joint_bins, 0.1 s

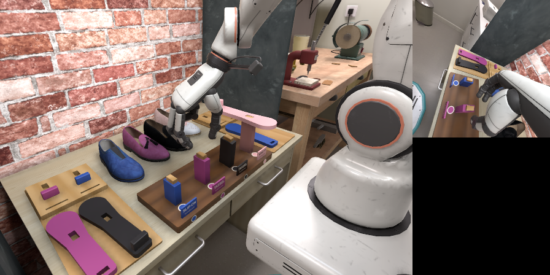R joints 9 -4 137 31 46 -117, 447 30 172, 3 -18 -98, 46 88 -14, 50, tips 22 30 176, 34 102 177, 9 102 178, -14 57 94, -30 55 84. Torso joints 508. Base. Camera 28 453 495, 60 -64 -48, -73 -68 0

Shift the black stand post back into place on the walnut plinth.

142 133 122 119 147 95 94 128 128 128 128 128 128 128 128 128 128 128 128 128 128 128 128 128 128 128
